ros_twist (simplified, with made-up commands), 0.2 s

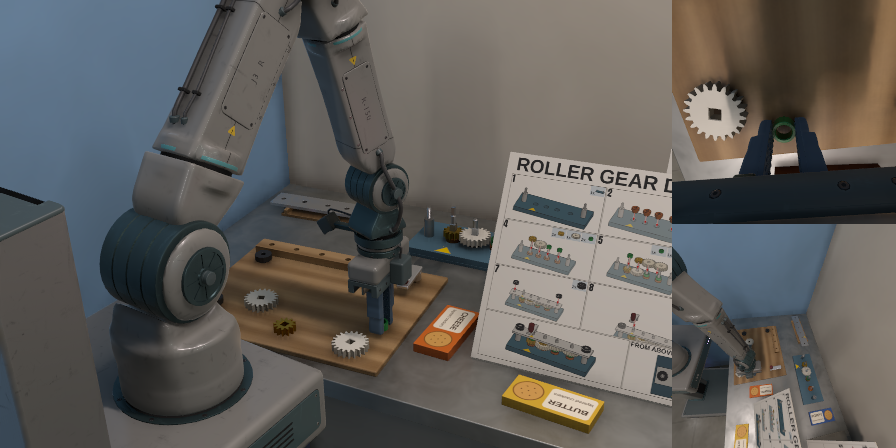R 421 -43 28, -1 0 -100, 99 13 -1, 20. Base. Camera -538 -693 765, 72 54 -44, 58 -81 -5

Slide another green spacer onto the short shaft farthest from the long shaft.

twist: {linear: {x: 0.026, y: 0.000, z: 0.148}, angular: {x: 0.00, y: 0.00, z: 0.00}}
gripper: {position: 0.009}
cmd_vel: {linear: {x: 0.000, y: 0.000}, angular: {z: 0.00}}
